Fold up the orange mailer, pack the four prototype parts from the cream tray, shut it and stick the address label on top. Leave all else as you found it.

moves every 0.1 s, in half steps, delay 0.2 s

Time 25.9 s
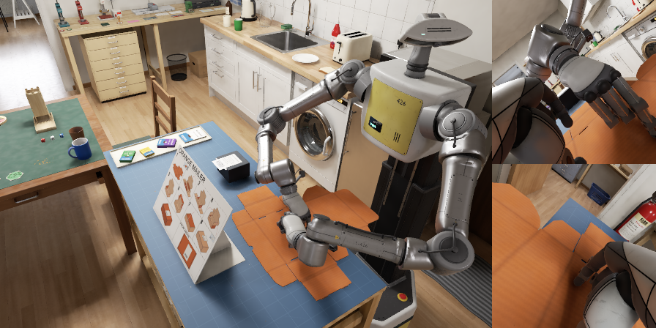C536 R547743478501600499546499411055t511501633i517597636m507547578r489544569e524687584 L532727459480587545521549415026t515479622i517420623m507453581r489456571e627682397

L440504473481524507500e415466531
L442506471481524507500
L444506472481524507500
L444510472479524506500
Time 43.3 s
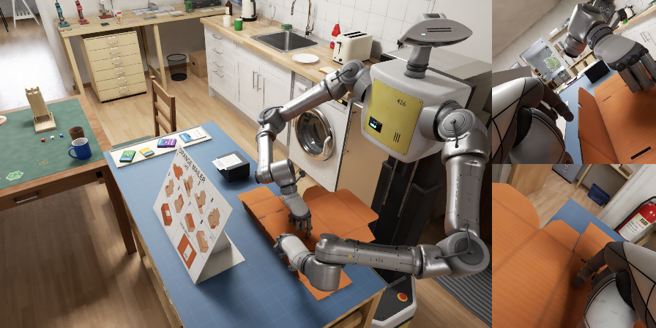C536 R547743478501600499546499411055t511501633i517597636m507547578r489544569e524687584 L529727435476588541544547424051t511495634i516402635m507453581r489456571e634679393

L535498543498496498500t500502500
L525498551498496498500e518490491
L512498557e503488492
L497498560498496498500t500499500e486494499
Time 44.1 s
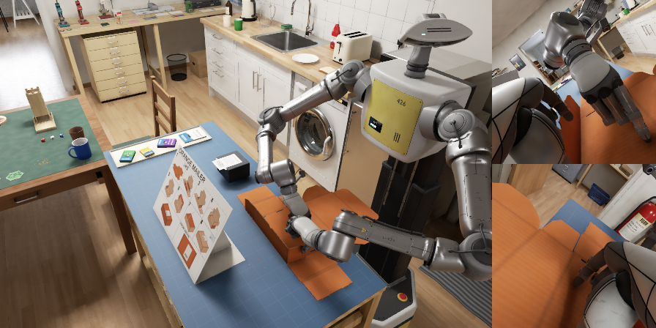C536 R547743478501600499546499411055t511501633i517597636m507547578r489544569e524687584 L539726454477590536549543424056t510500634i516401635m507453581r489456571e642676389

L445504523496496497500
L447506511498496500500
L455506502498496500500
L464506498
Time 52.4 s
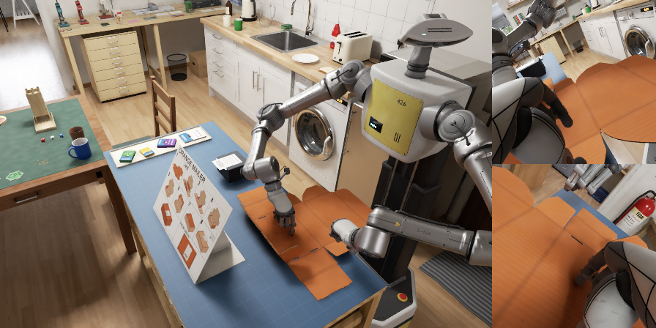C536 R533743483500600499547499411057t510500633i515601635m507547580r489543571e523685588 L581733451508596527546521414026t515479622i517419624m507453581r489456572e660661382

Rt502515501i502480501
Ri502480501
Rt502516501 L500510502503498505500
Ri502479501 L497528504509496516500
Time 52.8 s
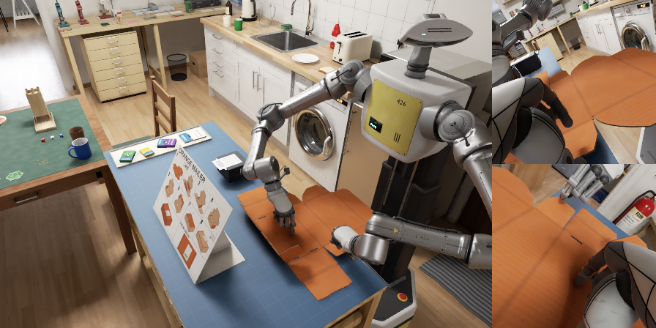C536 R532743483500600499546499411057t510501633i516600635m507547580r489543571e523685588 L582737450509596526546519413026t515479622i517419624m507453581r489456572e660663382

L494532509511498518500
Rt503517502 L491522519508498512500
Ri503479501 L485512526505498507500
Rt503518501 L482504531
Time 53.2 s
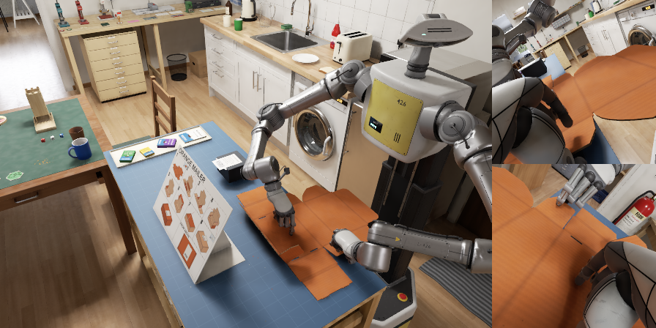C536 R532743483500600499546499411057t510501633i516599636m507547580r489543571e524685589 L581742451500595532545529415026t515479622i517419624m507453581r489456572e664667384

L485496528502500502500
L488486522508500503500e489504502
Rt503518500i502480500 L491478519508500503500
Ri502481500 L491470519504500503500
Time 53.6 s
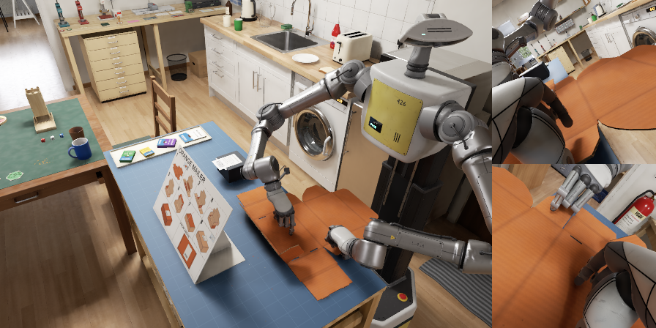C536 R532743483500600499546499411055t511502634i516599636m507547580r489543571e523685588 L577742457497594535544533417026t515479622i517419624m507453581r489456572e662671385

L488464522
L482464529t500499501
L479470537
L478478543t500498500
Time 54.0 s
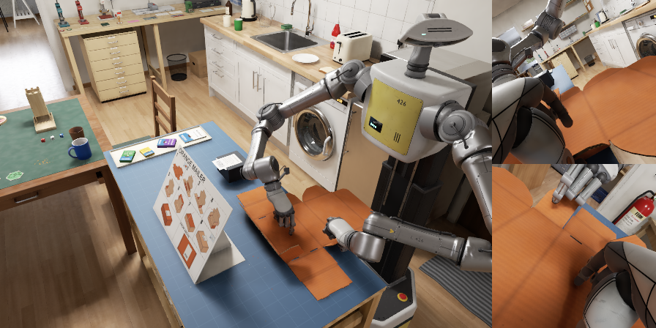C536 R532743483500600499546499411054t511502634i517598636m507547580r489543571e524685589 L575736461495593538544536418027t515480622i517419624m507453581r489456572e660670385

Ri502482499 L476490544
L475500546
Rt503518500i501483500 L476510544t500497499e461520511
L478520541
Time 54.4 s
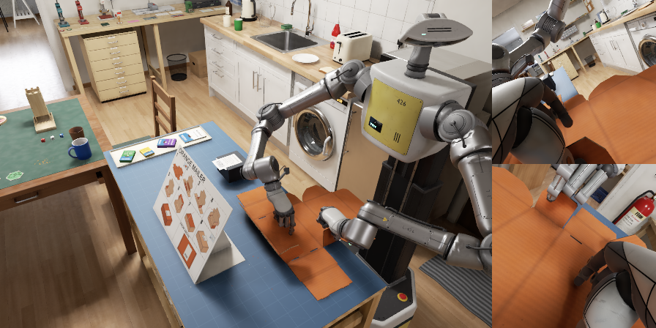C536 R532743483500600499546499411053t511503634i517597635m507547580r489543571e523685588 L570732470495593538544536418027t515480623i517419624m507453581r489456572e653671386

Ri501486501 L481526535
Ri501486501 L485530528
Ri501486501 L491530519
Ri501487501 L494526511
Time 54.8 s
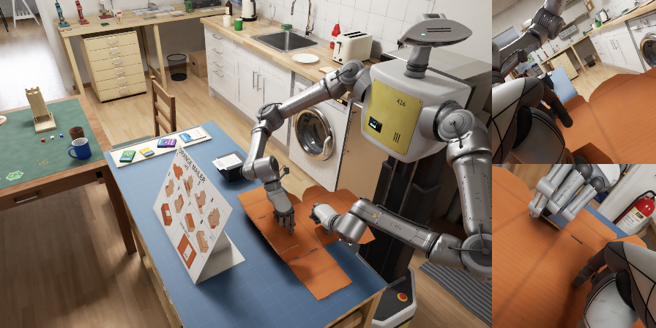C536 R532743484500600499547499412052t511504634i517597635m507547580r489543571e523685588 L566737479496593538544536417025t515478622i517419624m507453581r489456572e646676389

Rt503516501 L497518506t500500501
Ri501488501 L498508502
Lt500501501
Rt503515500i501489500
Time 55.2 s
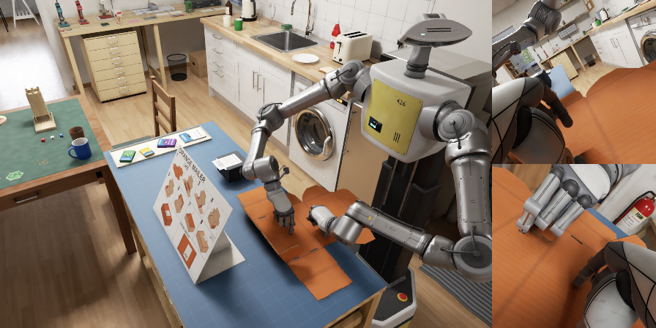C536 R532743484500600499547499412052t511504634i517597636m507547580r489543571e523685589 L565741481495593538544536418024t515477622i517419624m507453581r489456572e644681391

Lt500502500
Ri500490500 L499492494
Ri500490501 L501470482t499503501
R499506508498500498500i500491501 L494456468t499506501i500497500
R494466513491500494500t502514501 L481458460t499508503i500495503
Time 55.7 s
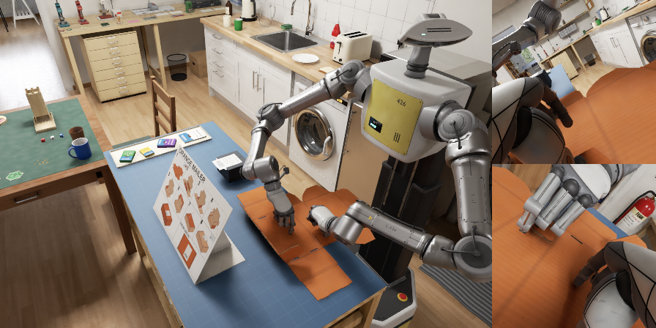C536 R532743484500600499547499412052t511504634i517597635m507547580r489543571e523685588 L565741480495593537544536418025t515478622i517419624m507453581r489456572e644680391

R492424513485500491500i500496500 L467472472490500498500t499505501i500497501
R493398515483500491500t499492500i500507499 L458492494472500495500t499504504i500496504
R485400516481500491500t498487499i500510499 L455508512458498494500t499506506i500494506
R465410516479500490500t498487499i500509499 L452512516454496496500t497513509i500491509
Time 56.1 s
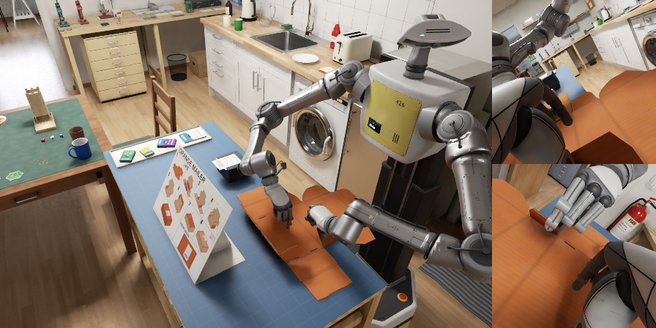C536 R530735485504600494547493412034t513517635i517588636m507547580r489543571e523683593 L560733473496594535544533417034t514485624i516415625m507453581r489456572e643673388

R441434512478502488500 L461524513462496497500t498508506i500491506
R418464505478502488500 L476544510476498498500t499505503i500493503
R404484503479502490500 L491552504486500499500i500496501
R400494500481502491500 L498544500
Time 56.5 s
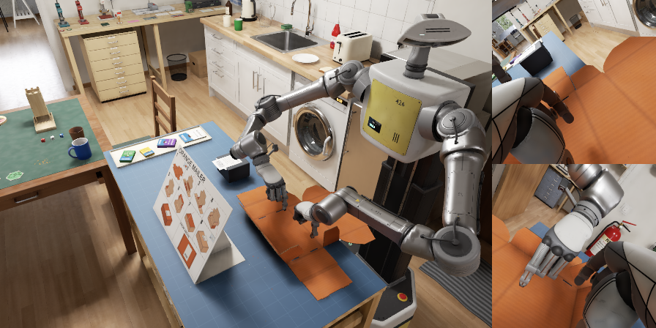C536 R523716487511597479545476414053t511504634i516599635m507547580r489543571e523680600 L551736474499600506547506412051t511496633i516405634m507453581r489456572e627673392

R400496502481504491500 L500530500t500501500
R398498502481504491500
R419500500485504493500
R460502497 Li500498500
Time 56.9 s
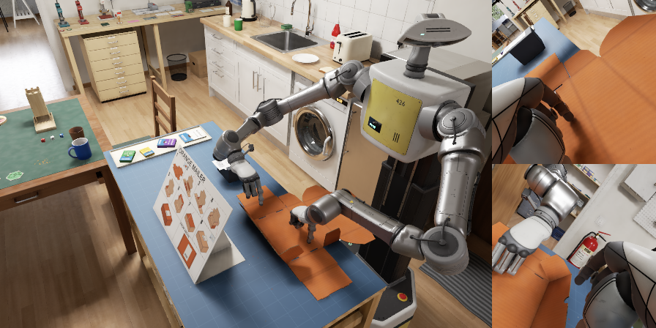C536 R502713487518591464541460418054t511503634i516599635m507547580r489543571e524683595 L549743474499600500547501412054t511498633i516402635m507453581r489456572e624677395

Lt500498500
Li499496501
Lt500498501
Li499496500
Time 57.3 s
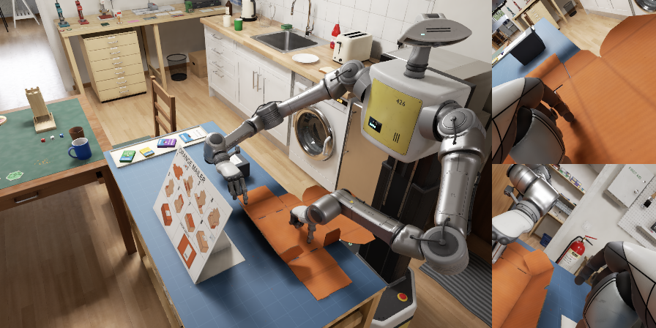C536 R491713487521588458538453421054t511503634i516599635m507547580r489543571e523684590 L549743474499600500547501412054t511498633i517403635m507453581r489456572e624677395

Lt500497501
R496500499 Lt500494501i500499500m500500499r500500499
L503528496t500486500i500508500m500500497r500500497
Lt501479499i501516500m500500496
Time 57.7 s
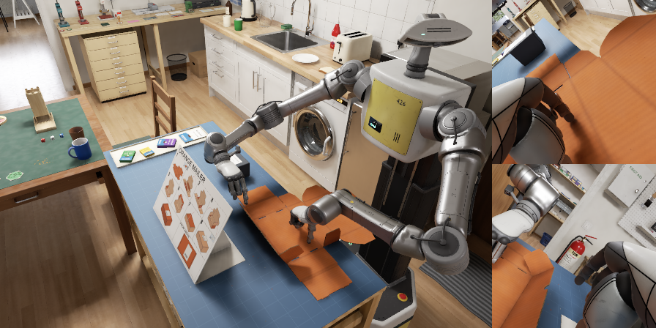C536 R491713487520588458538453420054t511503634i516599635m507547580r489543571e523684590 L549743474499600501547501412053t511498634i516403636m507453581r489456572e624677395

Lt501480499i501515500r500500497
Lt500484500i500513500m500500497r500500497
R500506500 Lt500492501i500508501m500500497r500500497
R502538500 Lt500495501i500505501m500500497r500500497
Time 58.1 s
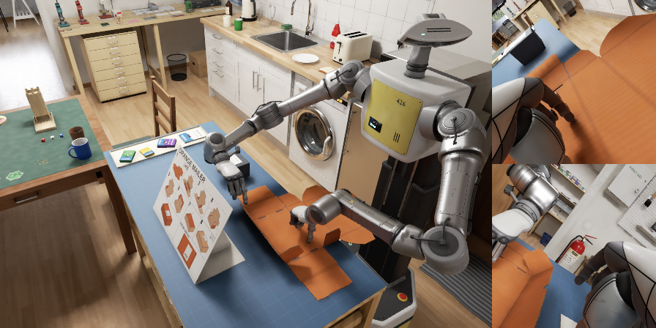C536 R491713487520588458538453420054t511503634i516599635m507547580r489543571e523683590 L549743474499600500547501411051t511495634i517403636m507453577r489456569e624677395

R502570500 Lt500497500i500503500m500500497r500499497
R502584500 Lt500498500i500502500
R505576505 Lt500499500i500501500r500499500
R523532518 Li499500500m500500502r500500502
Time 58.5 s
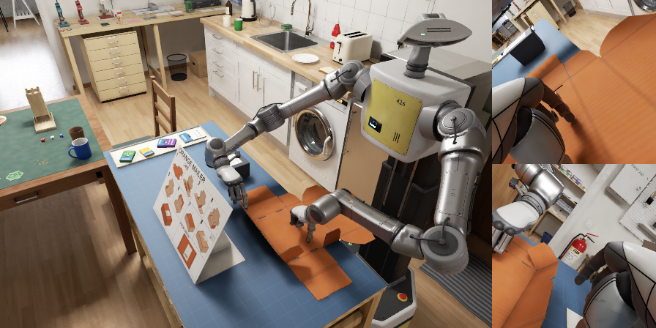C536 R491721487521588458538453421054t511503634i516599635m507547580r489543571e525687588 L548743474499600500546501411050t511495634i517404636m507453573r489456565e624677395

R539486533 Lt500500501m500500503r500500503
R546476537 Lm500500504r500501503
R548482529502502500500 Lt500501500i499499500
R548486515 Lm500500502r500501502
